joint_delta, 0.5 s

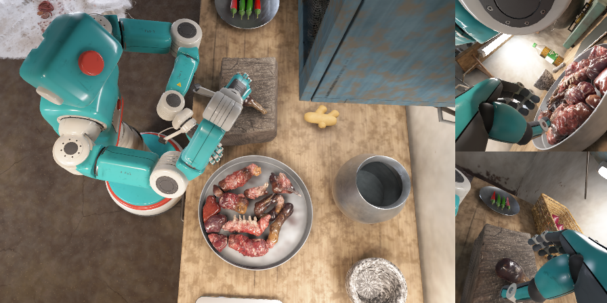R joints 93 14 -38 77 84 -93 8, 396 15 998, -19 26 -95, 57 82 11, 54, tips 10 -1 82, 14 63 83, 3 63 83, -8 63 81, -18 62 71. L joints 83 16 -83 120 8 -61 70, 354 -127 894, 47 -44 -77, -54 55 -64, 18, tips 10 -17 82, 14 -45 82, 3 -45 82, -9 -45 81, -18 -46 72. Torso joints 230. Camera 413 -349 1763, -2 27 -96, 100 5 -1

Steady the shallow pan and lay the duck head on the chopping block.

done
